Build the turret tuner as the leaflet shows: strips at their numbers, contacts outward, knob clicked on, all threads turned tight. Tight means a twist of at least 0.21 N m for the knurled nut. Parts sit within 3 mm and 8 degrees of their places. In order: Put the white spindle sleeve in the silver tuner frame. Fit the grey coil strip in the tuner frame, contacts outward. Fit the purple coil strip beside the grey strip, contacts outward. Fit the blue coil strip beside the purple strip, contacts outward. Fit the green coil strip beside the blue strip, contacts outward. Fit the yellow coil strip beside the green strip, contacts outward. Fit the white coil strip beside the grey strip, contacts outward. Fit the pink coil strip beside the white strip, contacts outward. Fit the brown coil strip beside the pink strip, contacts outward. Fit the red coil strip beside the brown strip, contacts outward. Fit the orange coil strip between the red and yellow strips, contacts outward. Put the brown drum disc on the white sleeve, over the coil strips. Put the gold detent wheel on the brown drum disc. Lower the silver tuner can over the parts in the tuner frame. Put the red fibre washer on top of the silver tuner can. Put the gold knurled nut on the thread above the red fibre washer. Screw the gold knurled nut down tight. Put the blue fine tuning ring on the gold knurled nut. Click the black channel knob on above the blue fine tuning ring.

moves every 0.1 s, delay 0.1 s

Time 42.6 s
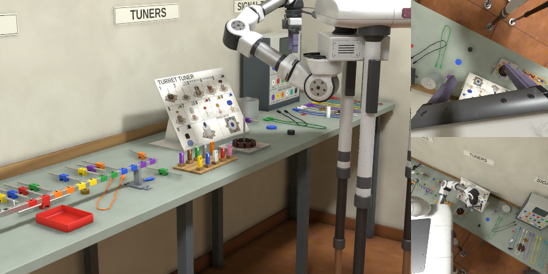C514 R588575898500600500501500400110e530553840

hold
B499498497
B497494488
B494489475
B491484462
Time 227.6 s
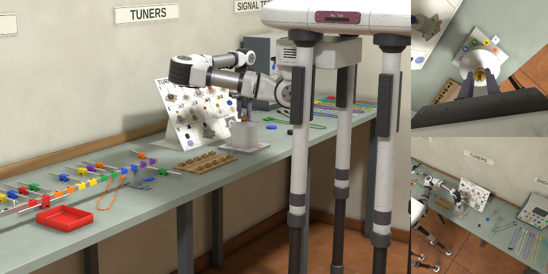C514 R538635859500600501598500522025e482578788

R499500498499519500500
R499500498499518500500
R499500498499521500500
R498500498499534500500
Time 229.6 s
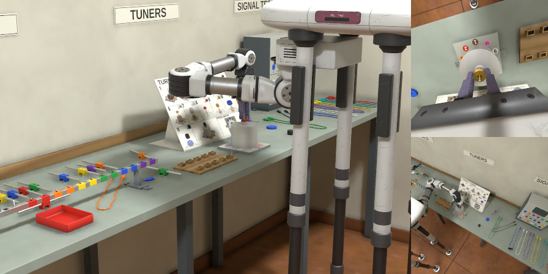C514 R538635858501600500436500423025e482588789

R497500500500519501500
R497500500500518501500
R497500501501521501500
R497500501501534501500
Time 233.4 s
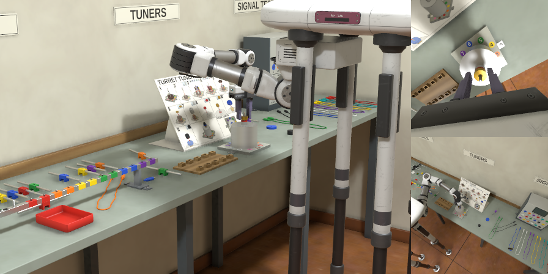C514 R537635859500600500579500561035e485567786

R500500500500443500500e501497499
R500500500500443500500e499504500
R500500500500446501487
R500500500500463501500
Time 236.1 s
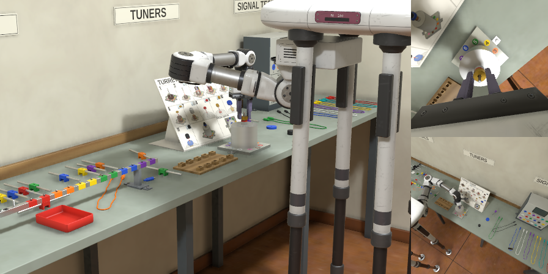C514 R538635859500600501598500521027e483575787

R499500498499555500500
R498500498499542500500
R498500498499528500500
R498500498499520500500
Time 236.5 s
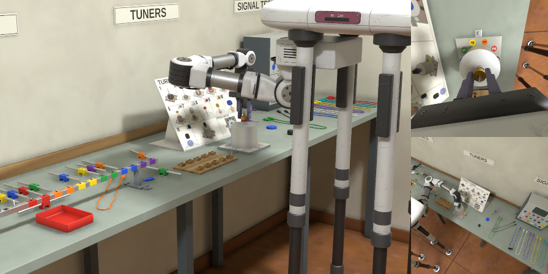C514 R538635859500600500587500450027e482579788

R498500498499519501500
R498500498499519501500
R498500498499521500500
R497500498500534500500e499510499
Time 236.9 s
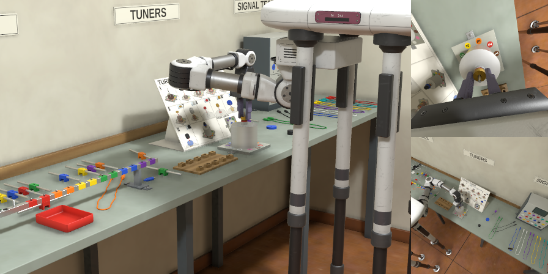C514 R538635859500600500568500427027e482581788

R497500499500548501500
R497500499499555501500
R497500499500557501500
R497500499500557501500
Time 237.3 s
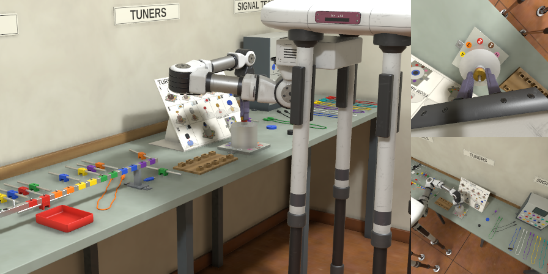C514 R538635859501600500513500401027e482585789

R497500499500555501500
R497500500500542501500
R497500500500528501500
R497500500500520501500
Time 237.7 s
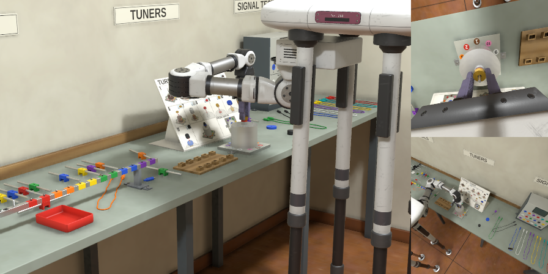C514 R538635859501600500442500419027e482588789

R497500500500519501500
R497500500500519501500
R497500500500521501500
R498500500500533501500e499491497
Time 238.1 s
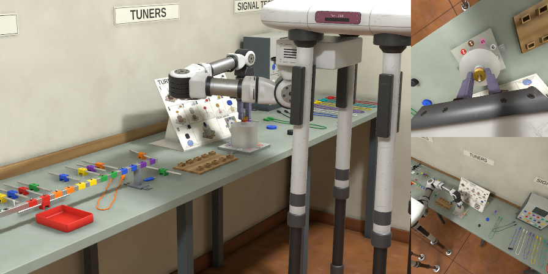C514 R538635858501600500420500440027e482589789

R498500500500548501500
R498500500500556501500
R498500500500554500510
R498500500501537500508
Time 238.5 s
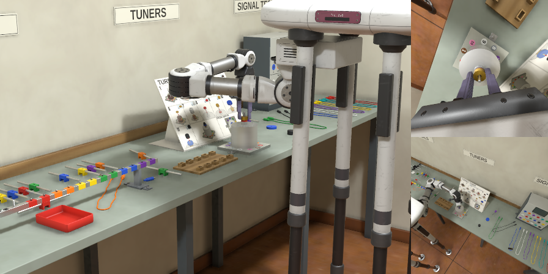C514 R538635858500600499400500498027e482588789

R498500500501518501500
R498500500500506501500
hold
hold
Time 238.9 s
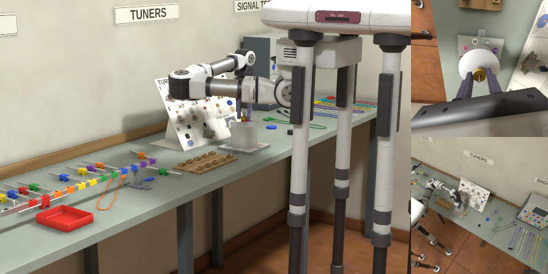C514 R538635858500600500406500533035e482590789

hold
hold
hold
R501500500500491500500
R501500500500480500500
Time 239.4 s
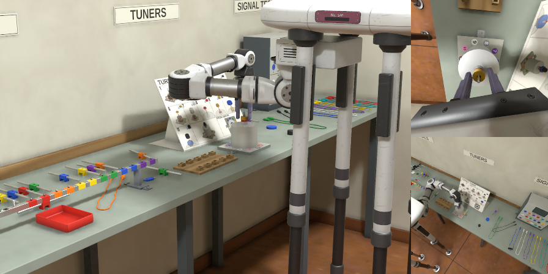C514 R537636858500600500405500532035e482590789

R500500500500464500500
R499500500500451500500
R500500500500444500500
R500500500500443500500
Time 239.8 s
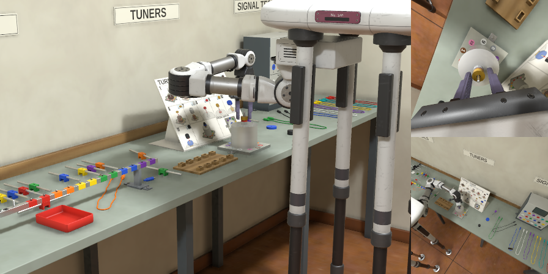C514 R537636858500600500403499475035e482587789

R500500500500442500500
R500500500500442500500
R500500501501442500500
R500500500500443500500
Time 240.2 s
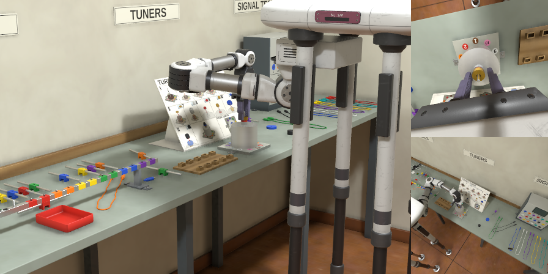C514 R538636858500600500454499411035e482582788

R500499500500443500500
R500499500500442500500
R500500500500442500500
R500500500500443500500e501490497
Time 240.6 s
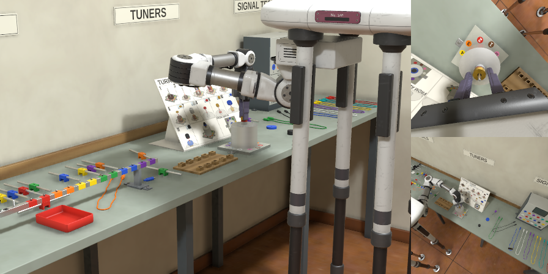C514 R538635859500600500535500406035e483577788

R500500500500443500500
R500500500500442500500
R500500500500442500500
R500500500500442500500
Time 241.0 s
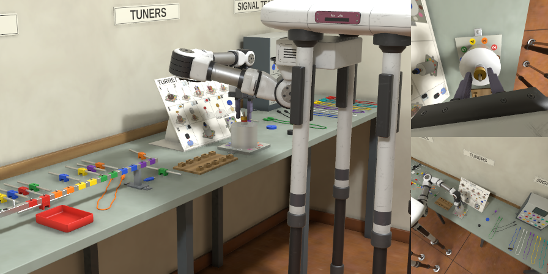C514 R537635859500600500593500463035e484572787

R500500500500443501500
R500500500500443501500e504486499
R501500500500443500500
R501500500501442500500e500500499
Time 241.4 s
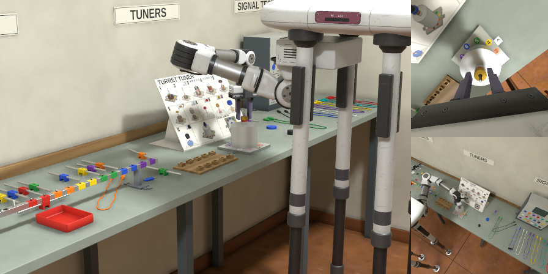C514 R538636858500600500590501544035e485565786

R500500500500442500500e499502500
R500500500500443500500e500500500
R500500500500443500500e499503500
R500500500500446500488e499503500
